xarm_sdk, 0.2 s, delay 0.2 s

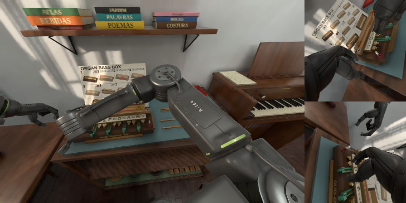R 507 129 120, 27 -18 -95, 80 59 12, 39, tips 12 11 105, 20 62 105, 5 63 105, -8 33 55, -18 33 50. L 593 273 152, 0 0 -100, -60 80 0, 32, tips 12 -17 104, 20 -62 105, 5 -61 105, -8 -34 55, -18 -32 50. Base. Head -24 40. Camera 132 -33 519, 70 -31 -64, -41 -91 0
right.set_servo_cartesian([506.7, 129.3, 120.2, 172.8, 17.7, 123.9])
right.set_gripper_position(412)
right.move_thumb(12.3, 10.9, 104.9)
right.move_index(19.7, 62.1, 105.3)
right.move_middle(5.4, 63.0, 105.3)
right.move_ring(-7.9, 33.5, 55.3)
right.move_little(-17.5, 32.9, 49.9)
left.set_servo_cartesian([592.8, 272.7, 152.0, -179.9, 0.0, -143.4])
left.set_gripper_position(335)
left.move_thumb(12.3, -17.0, 104.3)
left.move_index(19.7, -61.5, 105.0)
left.move_middle(4.9, -61.1, 105.0)
left.move_ring(-8.4, -34.0, 55.1)
left.move_little(-18.0, -32.3, 49.7)
base.move(0.0, 0.0, 0.0)
head.move(-24.0, 40.0)

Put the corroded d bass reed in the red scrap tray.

right.set_servo_cartesian([509.8, 128.3, 121.6, 173.0, 9.1, 100.8])
right.set_gripper_position(352)
right.move_thumb(12.9, 16.6, 104.8)
right.move_index(19.7, 62.0, 104.9)
right.move_middle(5.4, 61.9, 105.0)
right.move_ring(-8.9, 33.5, 55.3)
right.move_little(-18.5, 32.9, 49.9)
left.set_servo_cartesian([592.8, 272.6, 151.9, -179.9, 0.1, -143.4])
left.set_gripper_position(333)
left.move_thumb(12.4, -16.8, 104.3)
left.move_middle(4.9, -60.4, 104.9)
left.move_ring(-8.5, -34.0, 55.2)
left.move_little(-17.5, -32.4, 49.2)
base.move(0.0, 0.1, 0.0)
head.move(-23.9, 39.9)
